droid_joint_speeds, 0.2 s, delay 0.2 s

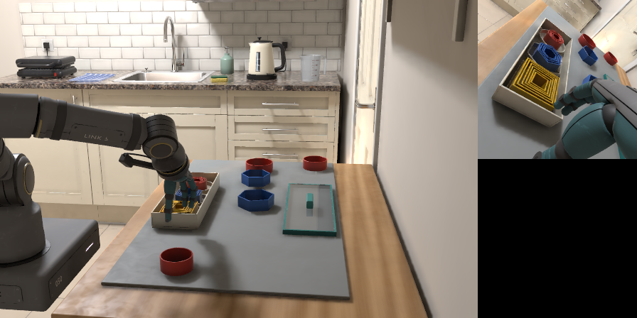R joints 79 49 91 116 -16 53 -57, 403 64 72, -9 4 -100, 27 96 1, 68, tips 13 -1 106, 18 79 106, 4 81 105. Torso joints 487. Base. Camera 663 -945 487, -12 95 -28, 99 12 -1

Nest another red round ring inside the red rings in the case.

[0.16, 0.08, -0.24, -0.32, 0.05, 0.15, 0.06, 0.12, -0.001, 0.007, 0.000, 0.000, 0.000, 0.000, 0.000, 0.000, 0.000, 0.000, 0.000, 0.000, 0.00]
